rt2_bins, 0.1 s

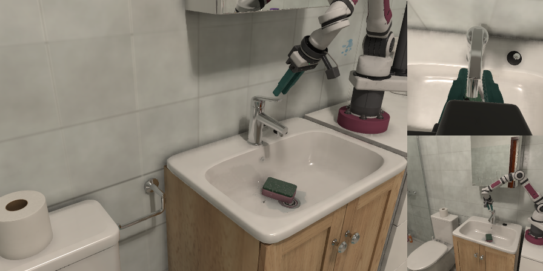R 278 -316 335, -39 -40 -83, -71 71 -1, 21. Camera 1275 -386 638, -90 -14 -42, -15 99 1

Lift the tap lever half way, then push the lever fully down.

0 139 138 133 128 127 128 61
